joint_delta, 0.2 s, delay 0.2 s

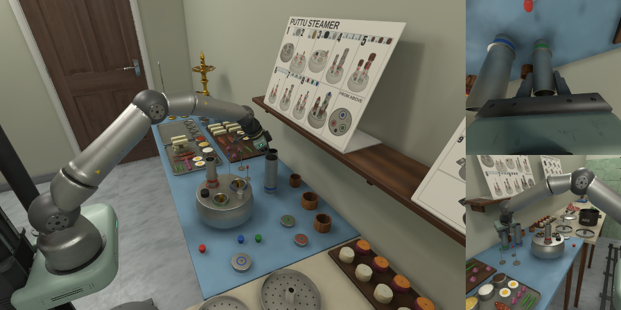R joints -15 50 0 65 -25 42 51, 779 134 946, 47 -17 -87, 34 94 1, 42. Torso joints 493. Base. Camera 320 -647 1510, 30 80 -52, 93 -37 -4

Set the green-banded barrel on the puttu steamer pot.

R502480504498506520488490 B500500500
